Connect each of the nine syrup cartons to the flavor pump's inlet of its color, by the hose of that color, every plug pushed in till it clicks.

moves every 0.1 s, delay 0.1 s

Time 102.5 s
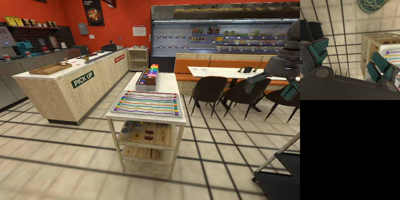C532 R620555348500600499412500547112e635485229 E528533

hold
R499499500
R499496500e500496500
R500491500e500491500
R500486500e500486500
R499483500e500483500
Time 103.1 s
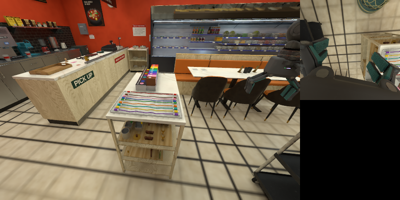C532 R620555348500600500411500547112e635485229 E528533

R499480500e500480500
R499476500e499478500
R500474500e499478500
R499475500e499479500
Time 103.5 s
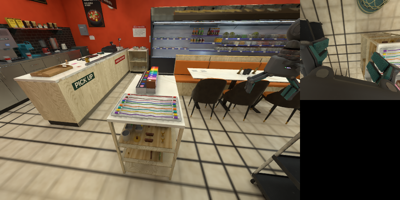C532 R620555348500600500411500547112e635485229 E528533

R499479500e500480500
R500480500e500479500
R500480500e500479500
R499480500e500480500
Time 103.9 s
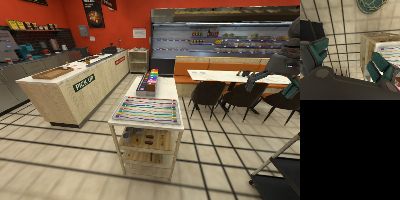C532 R620554348500600500411500547112e635485229 E528533

R499479500e500480500
R500480500e500480500
R500480500e500480500
R499481500e500480500
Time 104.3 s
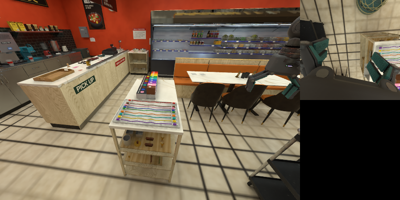C532 R620553348500600500411500547112e634485229 E528533

R499479500e500479500
R499479500e500479500
R500480500e501480500
R500479500e500480500
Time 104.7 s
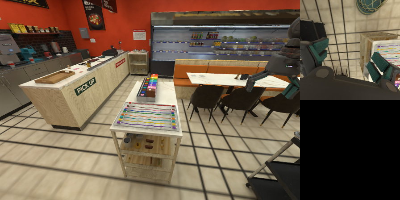C532 R620554348500600500411500547112e634485229 E528533

R500480500e500480500
R499481500e500480500
R499480500e500479500
R499478500e500479500
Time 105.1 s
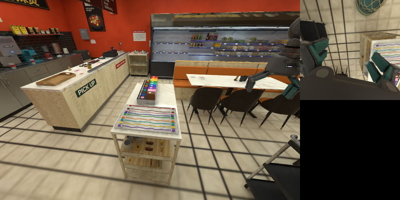C532 R620554348500600500411500547112e635485229 E528533

R499478500e500479500
R500479500e500479500
R500479500e500479500
R499479501e500479500
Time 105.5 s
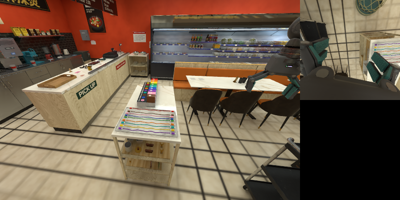C532 R620554348500600500411500547112e635485229 E528533

R499480501e500480501
R499480500e500480500
R500480500e500480500
R500480500e500480500
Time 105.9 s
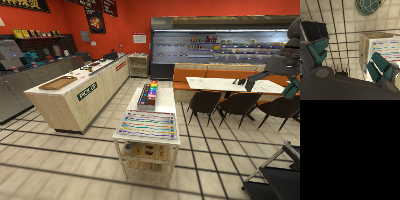C532 R620554348500600500411500547112e635485229 E528533

R499482500e501481500
R499486500e502482500
R499491500e501488500
Re500495500
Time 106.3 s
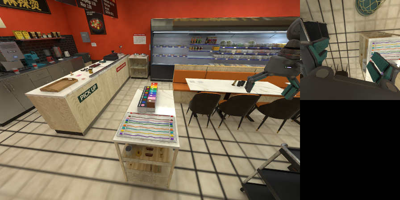C532 R620555348500600500411500547112e635485229 E528533

hold
R500498500
hold
hold
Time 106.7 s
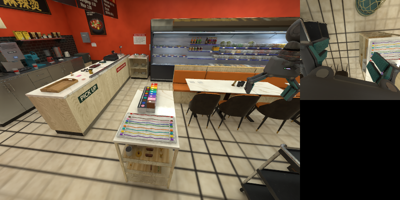C532 R620555348500600499411500547112e635485229 E528533

hold
B500500502
B500500507
B500500515
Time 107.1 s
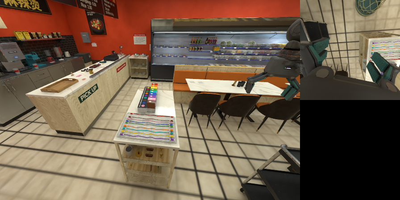C532 R620555348500600500411500547112e635485229 E528533

B500500522
R498500502 B500500529
R498500502 B500500536
B500500543
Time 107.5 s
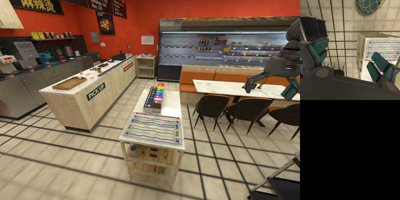C532 R619555348500600500411500547112e635485227 E528533

B500500550
R498499501 B500500555
B500500561
B500500565
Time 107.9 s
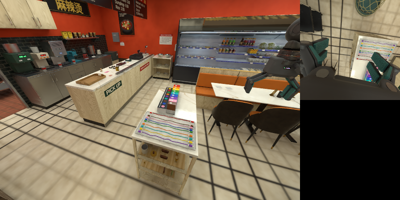C532 R619555348500600500411500547112e635485227 E528533

B500500571
R499500501 B500500573
B500500577
B500500580
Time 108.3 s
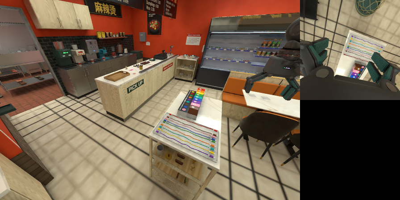C532 R619555348500600499411500547112e635485226 E528533

B500500582
R498499500 B500500584
B500500585
B500500584
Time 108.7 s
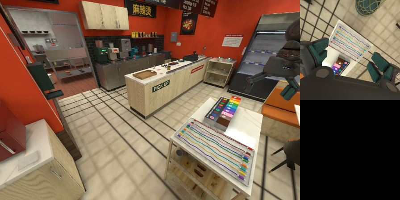C532 R619555349500600499411500547112e635485226 E528533

B500500585
B500500583
B500500581
B500500578
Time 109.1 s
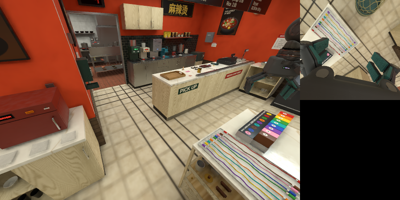C532 R619555348500600499411500547112e635485226 E528533

B500500575
B500500572
B500500567
B500500563
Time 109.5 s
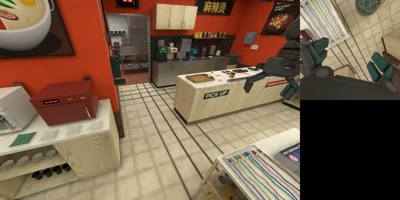C532 R619555348500600499411500547112e635485226 E528533

B500500557
R500500499 B500500552
B500500546
R500499499 B500500539
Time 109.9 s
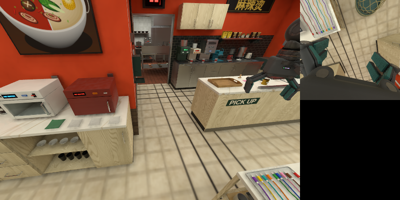C532 R619555348500600499411500547112e635485227 E528533

R500499499 B500500532
B500500525
B500500518
R501500498 B500500510
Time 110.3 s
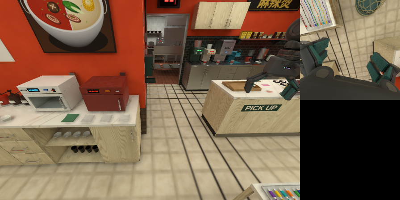C532 R619555348500600499411500547112e635485229 E528533

hold
B504500501
B510500500
B516500499
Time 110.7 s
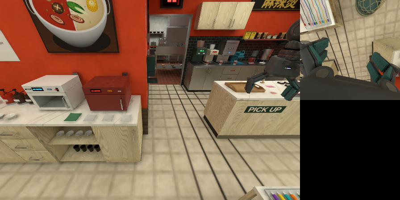C532 R620555348500600500411500547112e635485230 E528533

B521500499
B527500500
B533500500
B538500499
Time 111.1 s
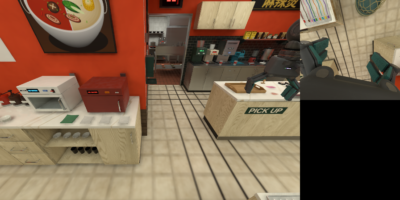C532 R620555348500600500411500547112e634485228 E528533

B543500499
B547500500
B551500500
B556500500
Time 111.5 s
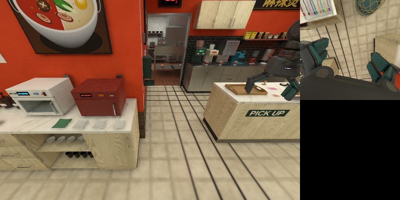C532 R620555348500600500411500547112e634485227 E528533

B560500500
B562500500
B565500499
B566500499
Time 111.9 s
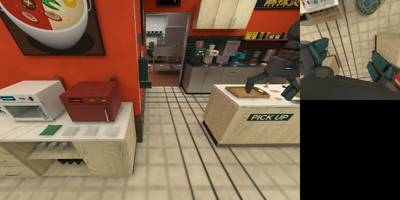C532 R620555348500600500411500547112e633485226 E528533

B567500500
B569500500
B568500499
B567500500
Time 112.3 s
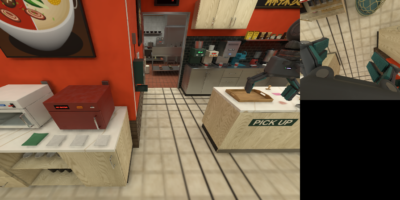C532 R620555348500600500411500547112e633485226 E528533

B567500500
B566500500
B563500499
B561500500
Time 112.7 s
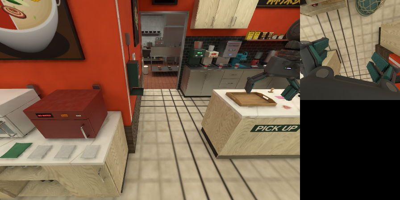C532 R620555348500600499411500547112e633485226 E528533

B558500500
B555500500
B551500499
B547500499
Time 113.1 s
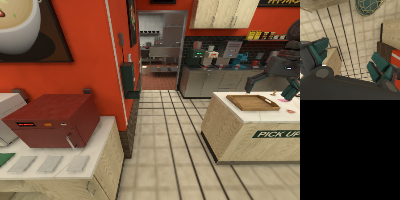C532 R620555348500600499411500547112e633485227 E528533

B542500500
B537500500
B531500500
B526500500
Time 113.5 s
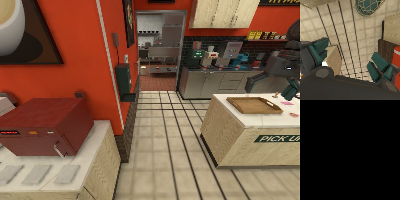C533 R620555348500600499411500547112e634485227 E528533

B520500500
B514500500
B508500500
B504500498
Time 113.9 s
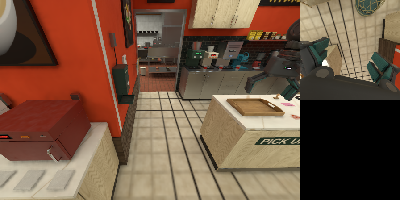C532 R620555348500600499411500547112e634485229 E528533

B505500492
B512500483
B520499472
R503502503 B527499461
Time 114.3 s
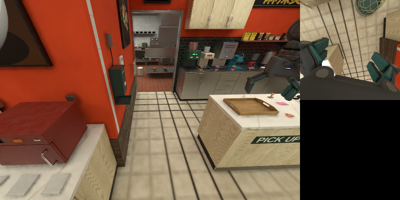C532 R620555348500600500411500547112e635485231 E528533

R503501501 B534498452
R501500499 B540498444
B545497438
R500500500 B550497431
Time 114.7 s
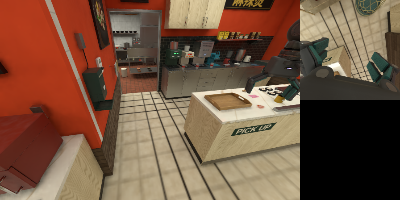C532 R620555348500600500411500547112e634485231 E528533

R502500500 B554496426
B556496422
B557496421
B557496422
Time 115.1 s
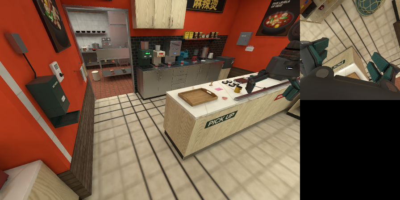C532 R620555347500600499412500547112e633485230 E528533

B557496421
B555496424
B552496427
B548496433
